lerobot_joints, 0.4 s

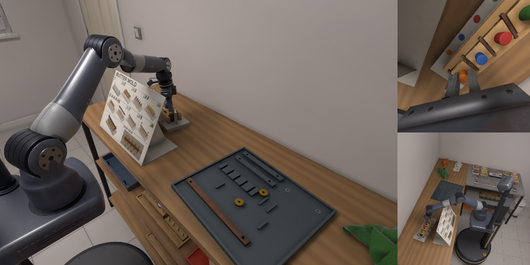R joints -21 62 47 -6 68 64, 653 210 88, 8 -7 -99, 66 75 0, 20. Torso joints 575. Base. Camera 70 -660 649, 55 61 -57, 74 -67 0
{"j1.pos": -21.3, "j2.pos": 62.0, "j3.pos": 46.8, "j4.pos": -5.6, "j5.pos": 68.3, "j6.pos": 64.2, "grip.pos": 18, "t1.pos": 574.9, "forward.pos": 0.0, "left.pos": 0.0, "turn_left.pos": 0.0}

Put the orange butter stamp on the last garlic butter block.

{"j1.pos": -21.3, "j2.pos": 62.6, "j3.pos": 46.9, "j4.pos": -5.6, "j5.pos": 67.6, "j6.pos": 64.3, "grip.pos": 10, "t1.pos": 574.9, "forward.pos": 0.0, "left.pos": 0.0, "turn_left.pos": 0.0}
